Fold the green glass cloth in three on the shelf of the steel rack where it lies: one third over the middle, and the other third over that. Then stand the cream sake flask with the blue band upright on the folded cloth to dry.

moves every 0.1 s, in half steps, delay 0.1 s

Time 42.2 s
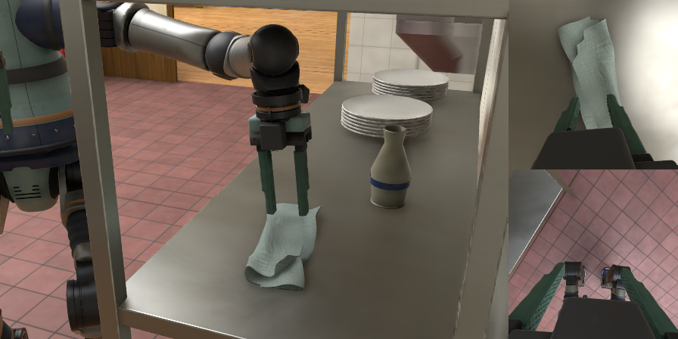C522 R397565446500600500402500480080e327519450 L513592438510599492405512528039e489548510

L505500534502464503500
L505502534500464504500
L507504536502464506500
L508504538502462506500
L507504541500462504500
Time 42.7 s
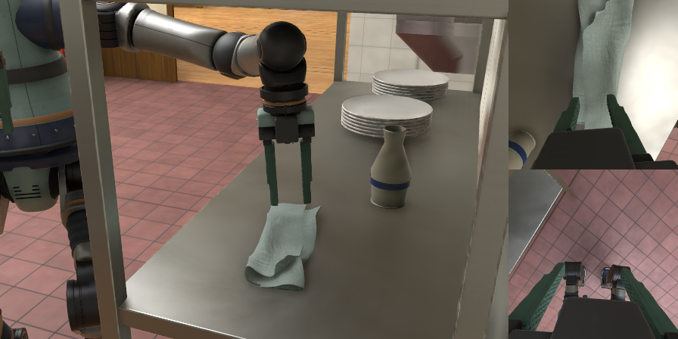C522 R397565446500600500402500480080e327519450 L515593447508600496400507495039e492550516

L508504542500464504500
L509506540503464505500
L508508538503464505500
L508506538500464504500
L507506541500466504500
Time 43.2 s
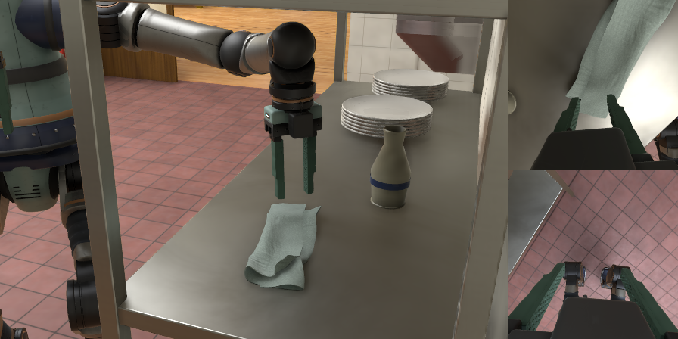C522 R397565446500600500402500480080e327519450 L517595458504600499408503462039e495550525

L508506538500466504500
L506506532500470504500
L505504526500476504500e507490522
L503504519502482503500
L503502515501486502500
